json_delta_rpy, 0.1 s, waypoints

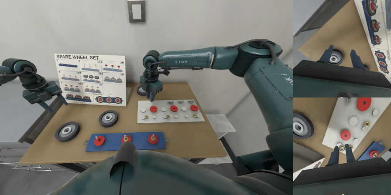R 475 -97 110, 0 1 -100, -84 -54 0, 21. L 501 373 105, 0 0 -100, 54 -84 0, 55. Base. Head -10 45. Camera 109 -14 483, 70 -12 -70, -17 -99 0

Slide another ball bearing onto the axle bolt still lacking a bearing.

{"right": {"position": {"x": -45.1, "y": 75.2, "z": 1.2}, "rotation": {"roll": 0.1, "pitch": 0.2, "yaw": 0.0}, "grip": 0.00}, "left": {"position": {"x": 0.2, "y": -0.3, "z": 0.0}, "rotation": {"roll": -0.2, "pitch": 0.4, "yaw": -0.1}}, "base": {"forward": -0.5, "left": 0.1, "turn_left": 0.0}, "head": {"pan": 0.3, "tilt": 0.0}}
